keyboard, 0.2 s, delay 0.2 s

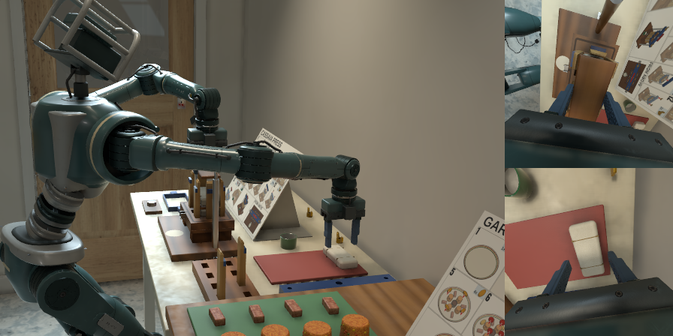R 260 589 1469, 1 100 -1, 95 -1 32, 68. L -122 441 1641, 0 100 1, 96 0 28, 55. Base. Camera 658, 1 26 97, 100 -3 0

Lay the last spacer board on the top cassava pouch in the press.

L> f20 s1 x10
